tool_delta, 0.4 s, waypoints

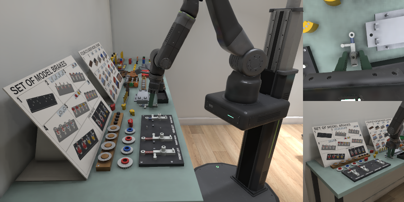R -4 385 902, -17 98 1, 7 0 100, 30. Base. Camera 405, 0 38 92, 100 0 0

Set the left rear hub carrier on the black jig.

R499500505500500500470 B500500500
